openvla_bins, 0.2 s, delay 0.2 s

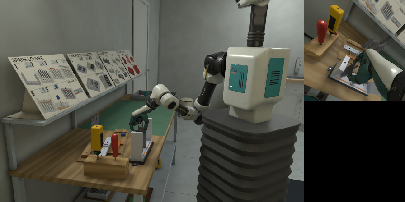R -67 148 1176, -4 98 18, -98 -7 19, 26, tips 15 19 124, 15 74 125, 6 45 63, -10 43 56, -22 41 51. Base. Camera 580, 2 -97 -23

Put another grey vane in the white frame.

128 132 129 129 130 127 28 128 128 128 128 128 128 128 128 128 128 128 128 128 128 128 128 128 128
